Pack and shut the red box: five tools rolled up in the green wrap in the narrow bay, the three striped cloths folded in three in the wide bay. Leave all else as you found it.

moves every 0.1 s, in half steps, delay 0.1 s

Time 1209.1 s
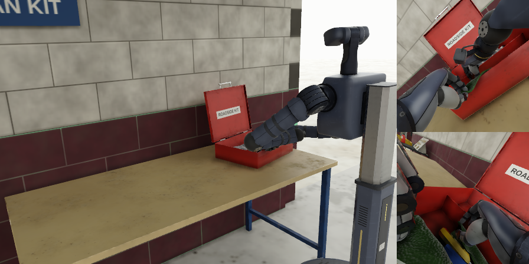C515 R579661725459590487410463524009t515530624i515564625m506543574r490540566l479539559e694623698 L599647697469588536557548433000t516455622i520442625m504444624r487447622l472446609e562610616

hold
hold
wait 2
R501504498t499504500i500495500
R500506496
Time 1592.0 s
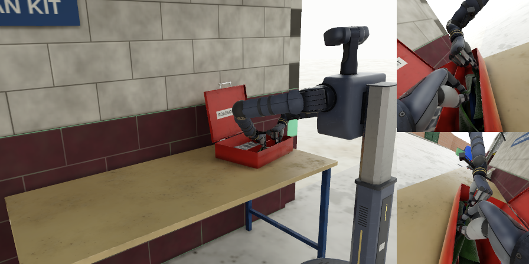C515 R620651736494594467421475444000t515541625i522555626m507545563r490543556l478542551e701595724 L596652723527593526458535417000t515461625i517447626m506455563r490457556l478458551e549573629

L506510494493504496500
L508510495495504497500e504504505
L507510492494504499500e504506505
L508510491494504499500e505500508
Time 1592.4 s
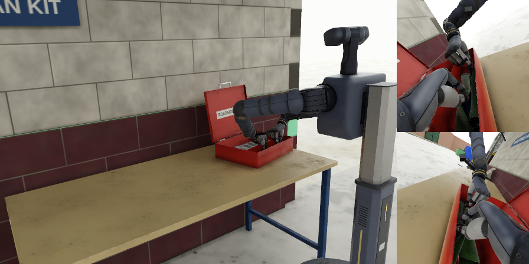C515 R620651736494594467421475444000t515541625i522555626m507545563r490543556l478542551e701595724 L597655722531593520455533417000t515461625i517447626m506455563r490457556l478458551e551573631

L507508492496504500500
L506508494496504500500
L505506496
L504504498
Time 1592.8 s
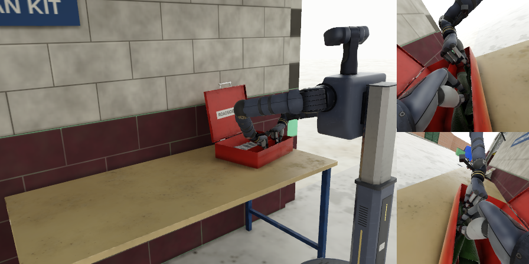C515 R620651736494594467421475444000t515541625i522555626m507545563r490543556l478542551e701595724 L599657720532594516453530417000t515461625i517447626m506455563r490457556l478458551e552573633

hold
hold
hold
hold
hold
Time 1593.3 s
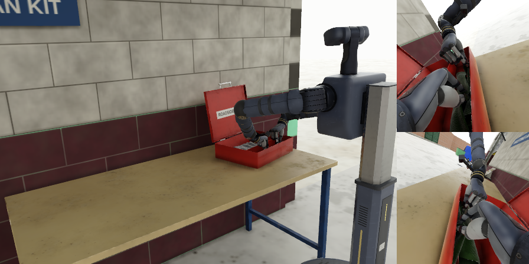C515 R620651736494594467421475444000t515541625i522555626m507545563r490543556l478542551e701595724 L599657720532594516453530417000t515461625i517447626m506455563r490457556l478458551e552573633

R499500502502502501500
R496500502502502504500 L501500498498500499500
R492500505504504505500
R491502507504506505500 L501502498
R491502507505506508500 L499502497499502497500
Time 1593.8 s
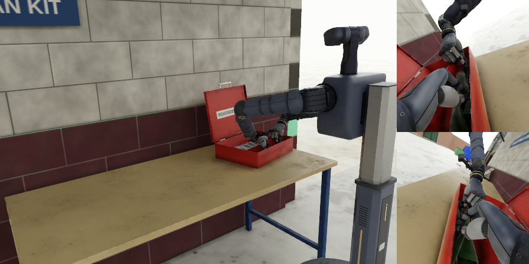C515 R619651737491595469421474445000t515541625i522555626m507545563r490543556l478542551e702595724 L599657720532594515453529417000t515461625i517447626m506455563r490457556l478458551e552573633

R490502506505506508500
R490502506506506506500 L501500498
R491502507506506506500 L504502498
R491504507504506505500 L502502497498500499500
